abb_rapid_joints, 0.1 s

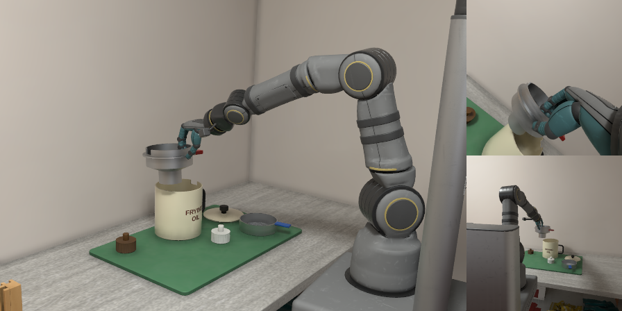R joints -37 9 -41 108 -32 8 41, 588 -31 268, 36 -8 -93, 91 -20 37, 10, tips 13 27 104, 18 48 105, 3 50 105. Torso joints 576. Base. Camera -180 993 560, 51 -83 -23, -85 -53 4
MoveAbsJ [-37.0,8.8,-41.1,108.1,-32.3,8.4,41.2], vmax, fine, tool0;
g_MoveTo 9.7;
Set_thumb [12.6,26.9,104.4];
Set_index [17.6,48.1,105.1];
Set_middle [3.0,50.4,105.4];
Set_torso [576.2];
Set_base [0.0,0.0,0.0];

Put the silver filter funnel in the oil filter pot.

MoveAbsJ [-2.1,7.8,-9.2,106.5,-4.0,6.9,5.4], vmax, fine, tool0;
g_MoveTo 0.0;
Set_thumb [13.3,37.3,101.4];
Set_index [17.2,41.2,102.8];
Set_middle [3.2,46.1,103.4];
Set_base [0.0,0.1,0.0];
